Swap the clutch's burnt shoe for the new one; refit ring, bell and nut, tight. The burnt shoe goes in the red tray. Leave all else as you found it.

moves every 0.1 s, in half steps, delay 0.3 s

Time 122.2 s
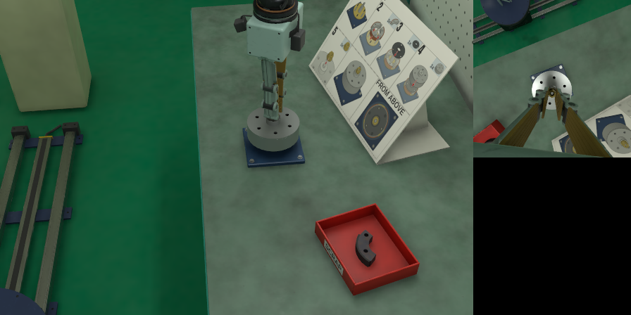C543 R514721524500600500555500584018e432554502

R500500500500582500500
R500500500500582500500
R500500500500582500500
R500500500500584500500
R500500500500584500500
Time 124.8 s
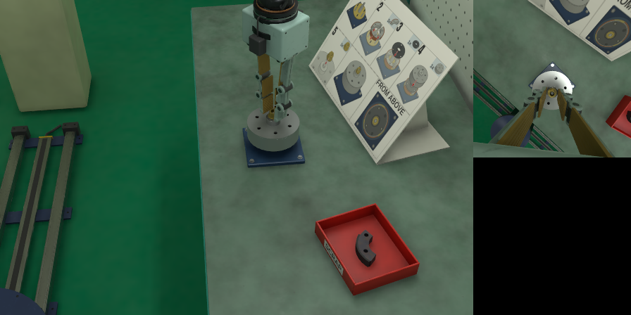C543 R514721524500600500578500437031e432554502

R500500500500416500500
R500500500500416500500
R500500500500418500500
R500500500500418500500
R500500500500418500500
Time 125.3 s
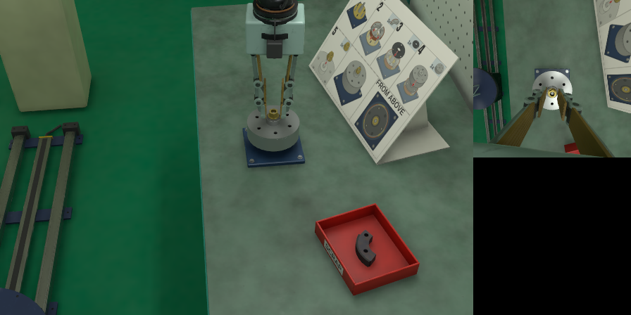C543 R514721524500600500600500509031e432554502

R500500500500418500500
R500500500500418500500
R500500500500418500500
R500500500500416500500
R500500500500418500500
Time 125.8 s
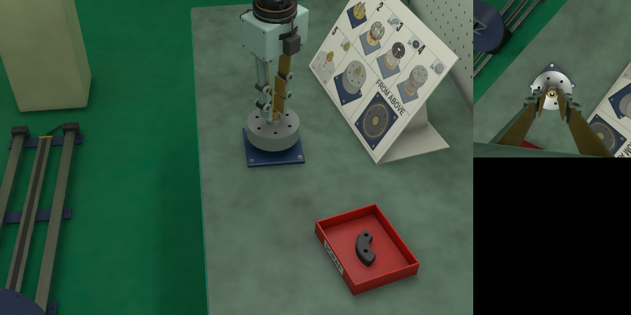C543 R514721524500600500571500571031e432554502

R500500500500418500500
R500500500500418500500
R500500500500416500500
R500500500500418500500
R500500500500418500500
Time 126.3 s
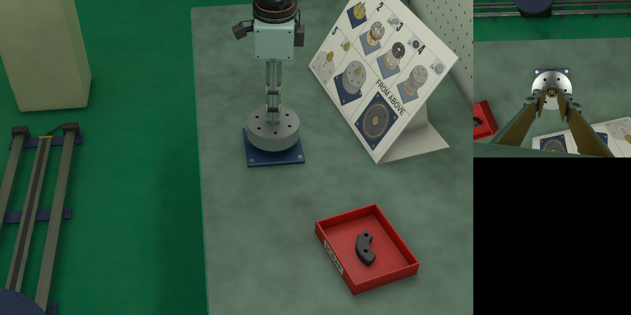C543 R514721524500600500501500600031e432553502

R500500500500416500500
R500500500500416500500
R500500500500418500500
R500500500500418500500
R500500500500418500500
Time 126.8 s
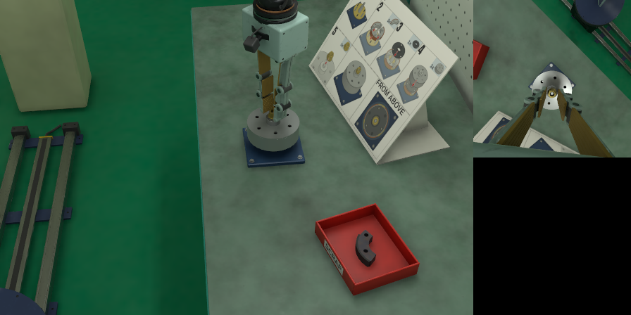C543 R514721524500600500425500566031e432554501

R500500500500418500500
R500500500500418500500
R500500500500418500500
R500500500500418500500
R500500500500418500500
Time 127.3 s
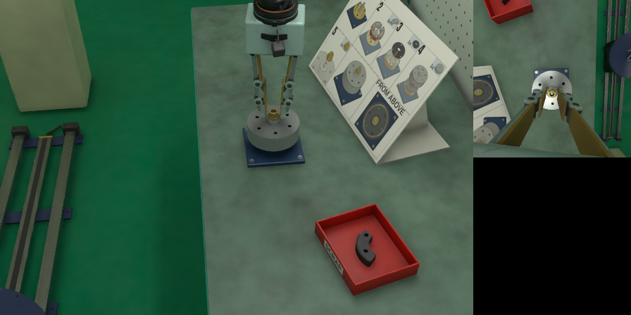C543 R514721524500600500400500495031e432554502

R500500500501418498500
R500500500501426498500
R500500500500440500500
R500500500500464500500
R500500500500486500500
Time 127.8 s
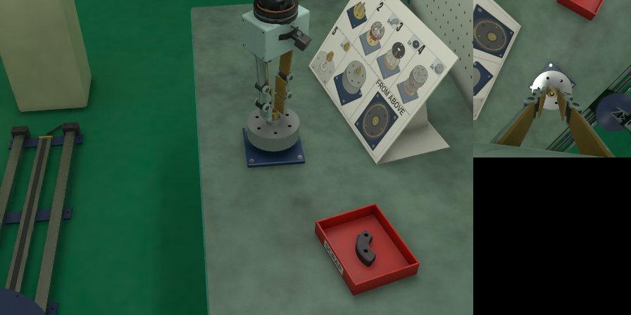C543 R514721524500600500431500428031e432554502

hold
R502500501500502500469
hold
R500500500500500500500
hold
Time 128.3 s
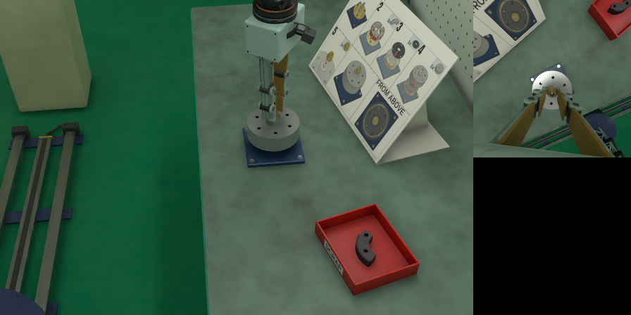C543 R514721524500600500449500414031e432554502

hold
hold
R500500500500502500500
R500500500500518500500
R500500500500540500500
R500500500500562500500
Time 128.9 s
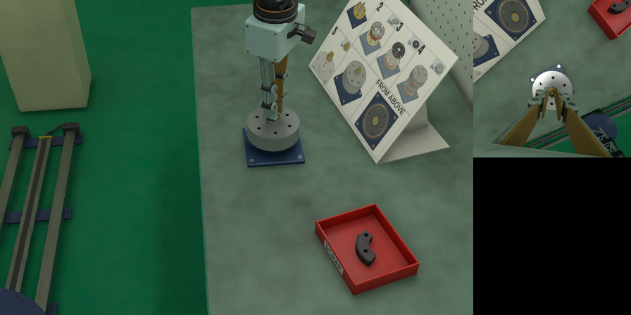C543 R514721524500600500449500414018e432554502

R500500500500576500500
R500500500500580500500
R500500500500582500500
R500500500500582500500
R500500500500584500500
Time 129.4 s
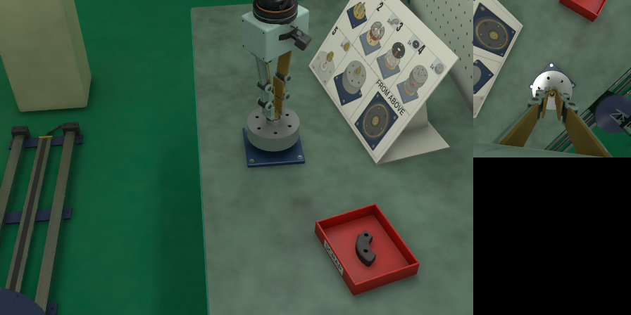C543 R514721524500600500414500449018e432554502

R500500500500584500500
R500500500500582500500
R500500500500582500500
R500500500500584500500
R500500500500584500500
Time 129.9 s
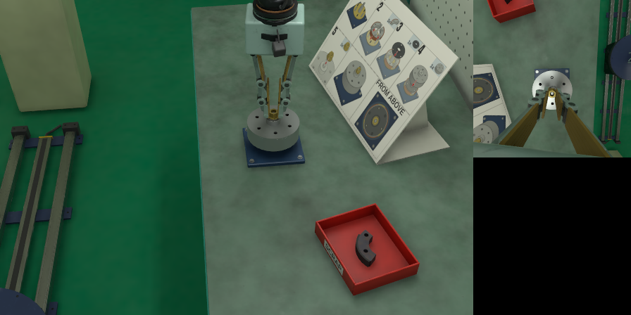C543 R514721524500600500403500523018e432554502

R500500500500582500500
R500500500500582500500
R500500500500582500500
R500500500500582500500
R500500500502582501500
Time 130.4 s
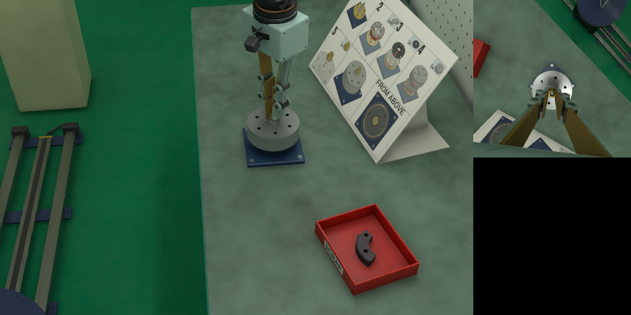C543 R514721524500600500447500585018e432554502

R500500500502582501500
R500500500500584500500
R500500500500584500500
R500500500500582500500
R500500500500582500500
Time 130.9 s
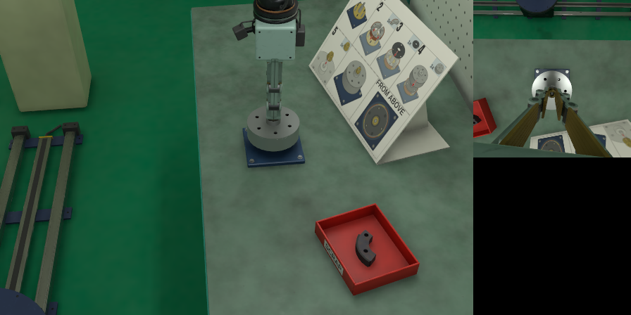C543 R514721524500600500521500598018e432554502

R500500500500584500500
R500500500500584500500
R500500500500582500500
R500500500500582500500
R500500500500582500500
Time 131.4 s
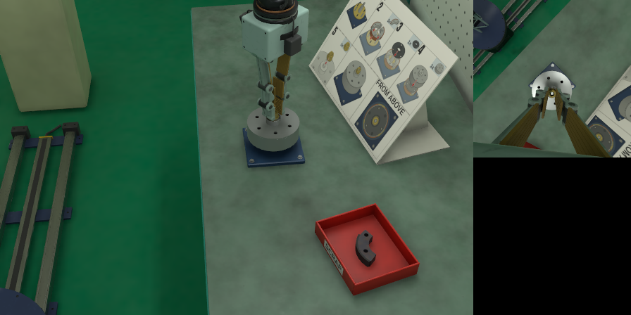C543 R514721524500600500579500561018e432554502

R500500500500582500500
R500500500500584500500
R500500500500584500500
R500500500500582500500
R500500500500582500500
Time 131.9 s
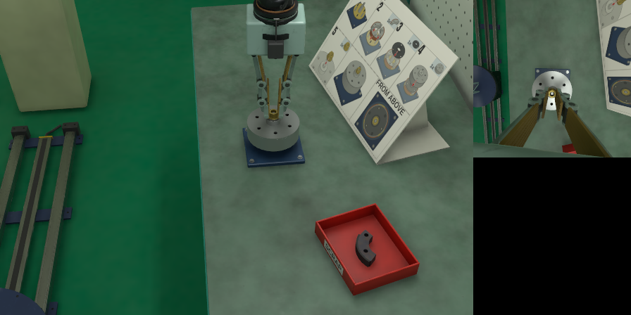C543 R514721524500600500598500481018e432554502

R500500500500576500500
R500500500500564500500
R500500500500542500500
R500500500500518500500
hold
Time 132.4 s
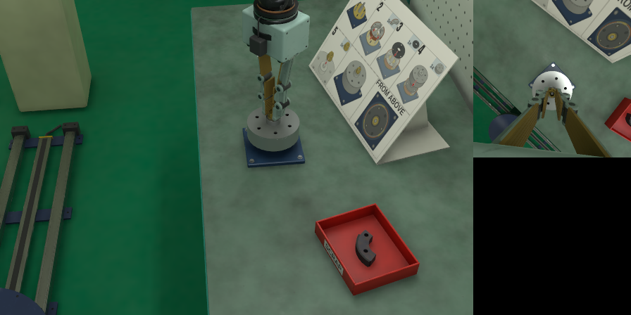C543 R514721524500600500565500424018e432554502

hold
R500500500500500500513
hold
hold
hold
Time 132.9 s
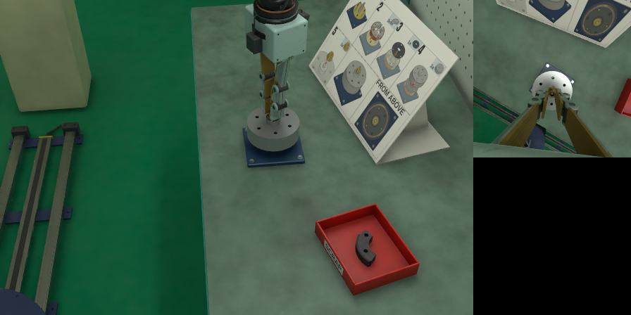C543 R514721524500600500549500413019e433554502

R500500500500494500500
R500500500500474500500
R500500500500454500500
R500500500500434500500
R500500500500422500500
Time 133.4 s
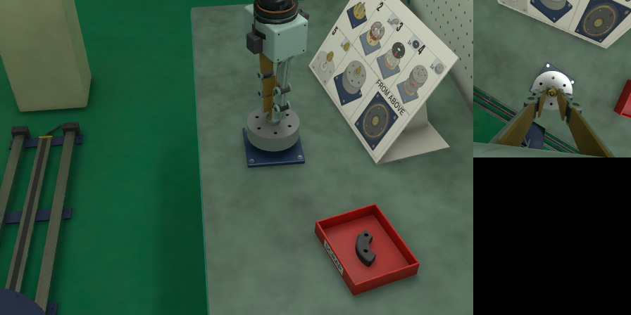C543 R514721524500600500556500417031e433554502

R500500500500418500500
R500500500500416500500
R500500500500416500500
R500500500500418500500
R500500500500418500500
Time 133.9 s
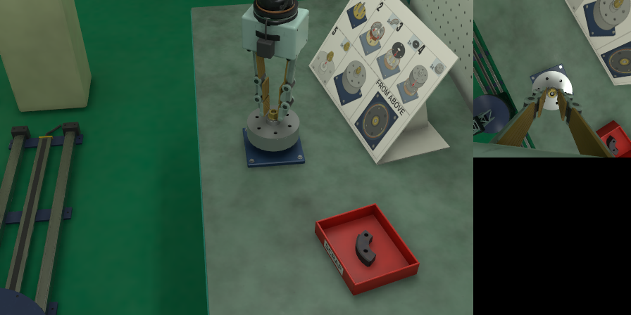C543 R514721524500600500596500472031e432554502

R500500500500418500500
R500500500500416500500
R500500500500416500500
R500500500500418500500
R500500500500418500500
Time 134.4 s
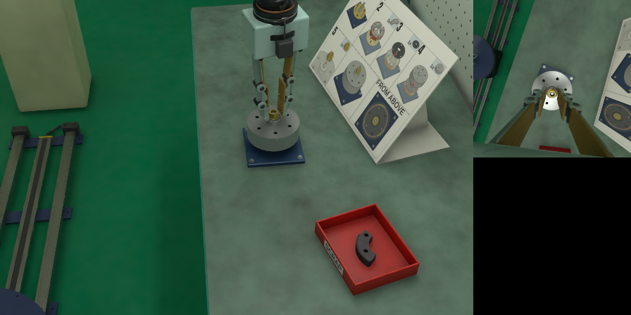C543 R514721524500600500588500548031e432554502

R500500500500418500500
R500500500500418500500
R500500500500418500500
R500500500500418500500
R500500500500418500500
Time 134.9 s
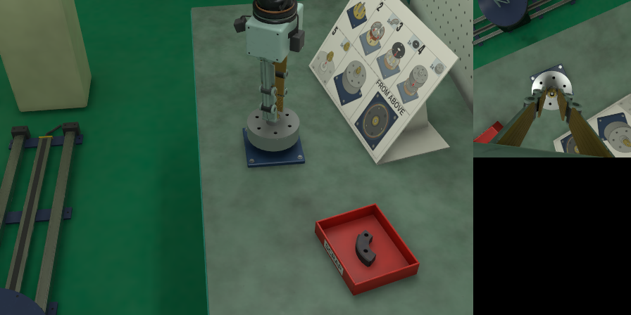C543 R514721524500600500530500595031e432554502

R500500500500416500500
R500500500500416500500
R500500500500418500500
R500500500500418500500
R500500500500418500500
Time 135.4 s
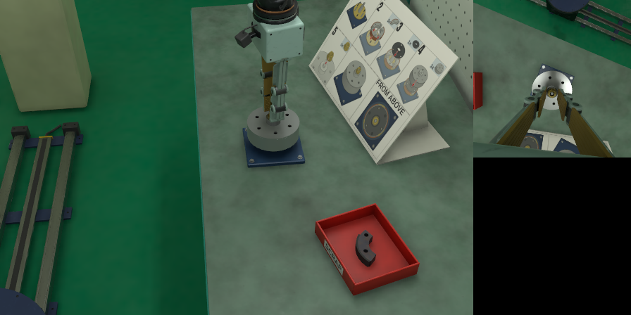C543 R514721524500600500461500592031e432554502

R500500500500418500500
R500500500500418500500
R500500500500418500500
R500500500500418500500
R500500500500416500500
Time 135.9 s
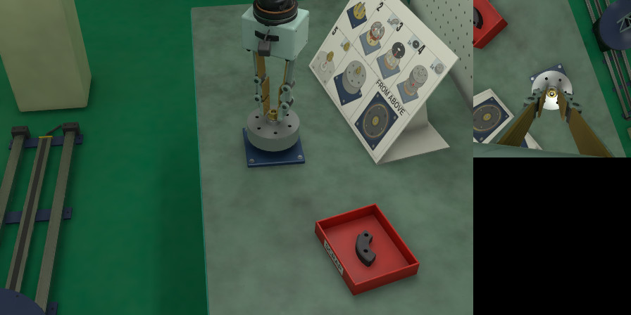C543 R514721524500600500405500532031e432554502

R500500500500416500500
R500500500500418500500
R500500500500418500500
R500500500500418500500
R500500500500428500500
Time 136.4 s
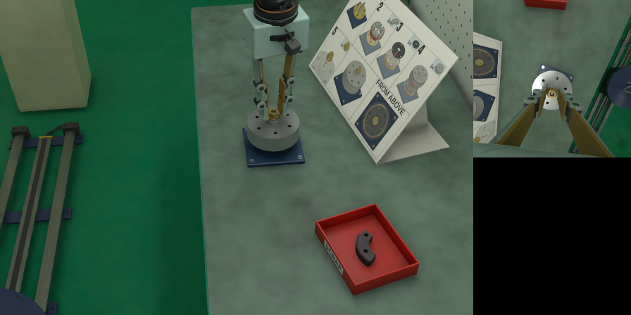C543 R514721524500600500410500456031e433554502

R500500500501442498500
R500500500501466498500
hold
hold
R500500500499502502469
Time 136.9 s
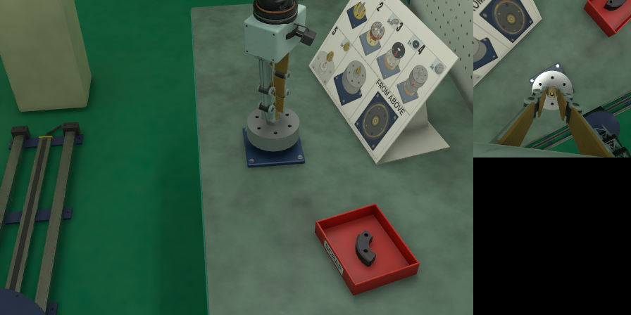C543 R514721524500600500448500415031e432554502

hold
R500500500500500500500
hold
hold
hold
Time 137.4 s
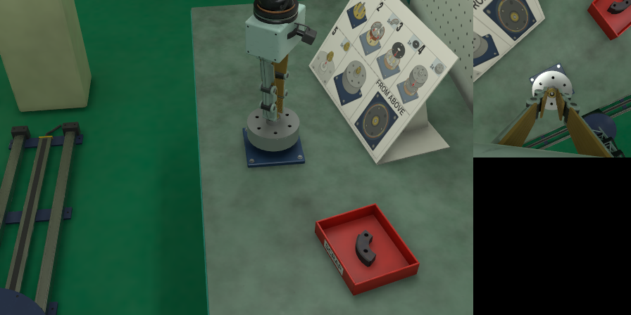C543 R514721524500600500449500414018e433554502

R500500500500502500500
R500500500500520500500
R500500500500542500500
R500500500500562500500
R500500500500574500500
R500500500500580500500
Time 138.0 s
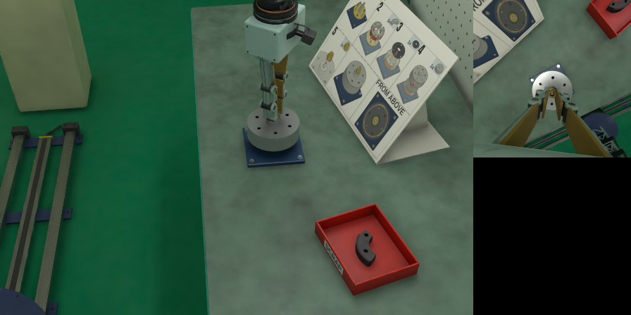C543 R514721524500600500441500419018e432554502

R500500500500582500500
R500500500500582500500
R500500500500582500500
R500500500500582500500
R500500500500582500500
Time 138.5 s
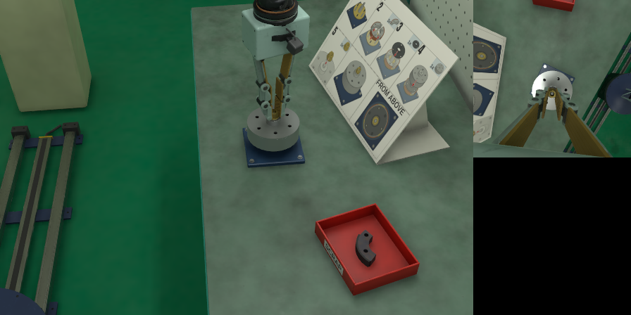C543 R514721524500600500403500477018e432554502

R500500500500582500500
R500500500500582500500
R500500500500582500500
R498500499500582500500
R498500499500582500500
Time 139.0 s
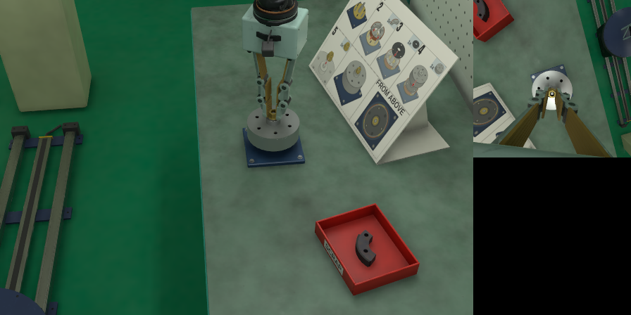C543 R514721524500600500414500551018e432554502

R498500499500582500500
R500500500500582500500
R500500500500582500500
R500500500500582500500
R498500499500582500500
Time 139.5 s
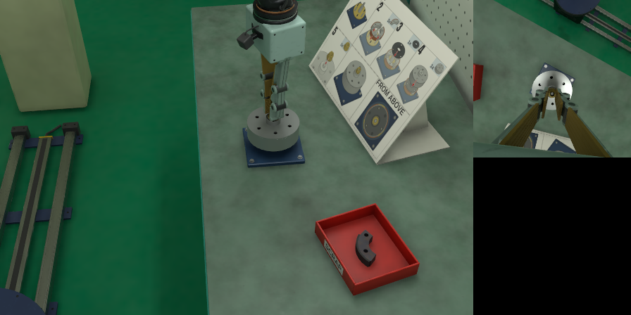C543 R514721524500600500466500594018e432554502

R498500499500582500500
R500500500500582500500
R500500500500582500500
R500500500500582500500
R500500500500582500500
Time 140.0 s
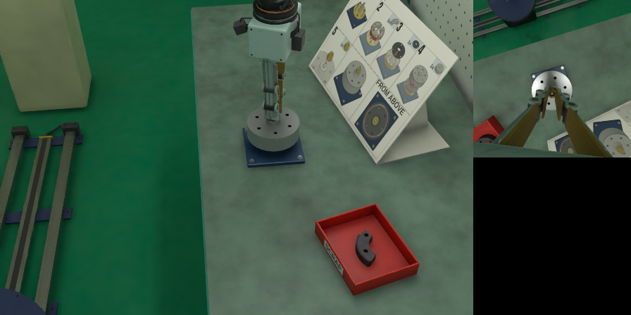C543 R514721524500600500548500588018e432554502

R500500500500582500500
R500500500500582500500
R500500500500584500500
R500500500500584500500
R500500500500582500500
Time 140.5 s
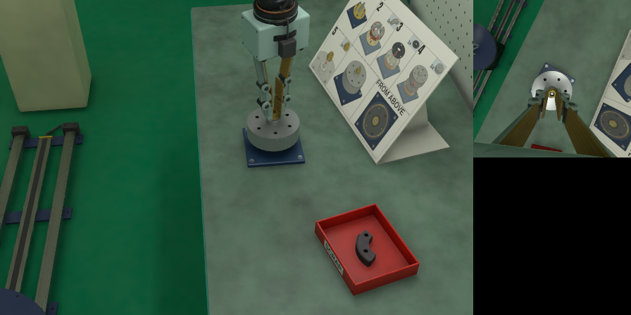C543 R514721524500600500593500537018e433554502

R500500500500578500500
R500500500500572500500
R500500500500562500500
R500500500500540500500
hold
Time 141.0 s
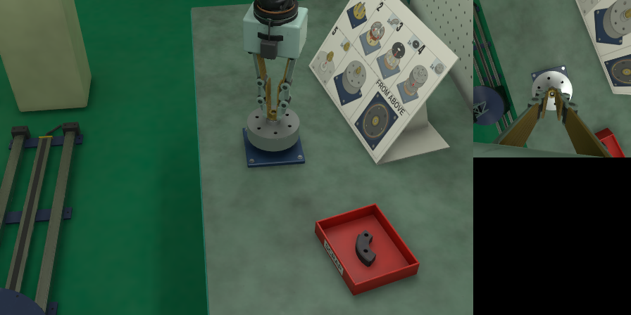C543 R514721524500600500593500463018e433554502

hold
R500500500501502498513
hold
hold
hold
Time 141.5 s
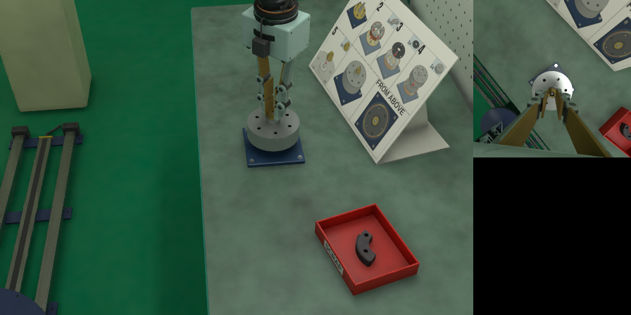C543 R514721524500600500579500438020e433554502

R498496499499500502540
R498476499500500500540
R497452501501500498540
R480436495502500488540
R462436490506500478540
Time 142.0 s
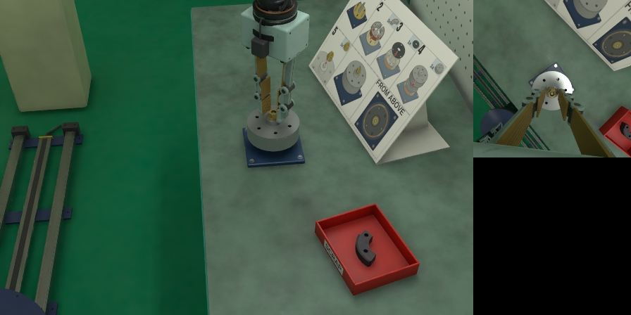C543 R514721524500600500578500438049e432553501

R444442484508500470540
R438456483510500467540
R436472484509500464540
R435476481509500464540
R436480482511500465534
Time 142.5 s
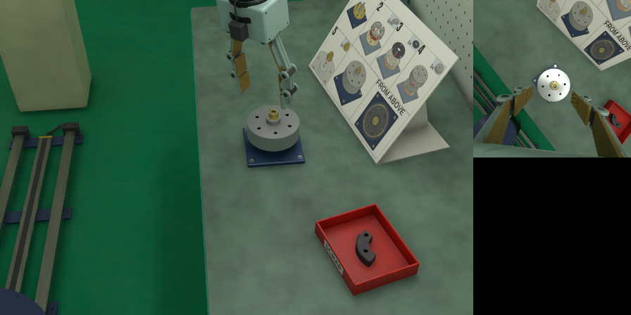C543 R505706522518598505577489437121e413531496

R444486484509500468500
R457492491506500478500
R471496498503500486500
R484498496502500492500
R492500498502500497500
